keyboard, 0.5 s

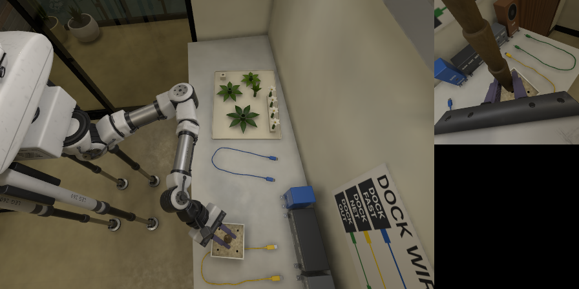R -2 724 16, 65 62 -44, -57 1 -82, 23. Base. Camera 906, -5 90 43, 100 5 0

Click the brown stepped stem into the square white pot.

> a1 f7 x23
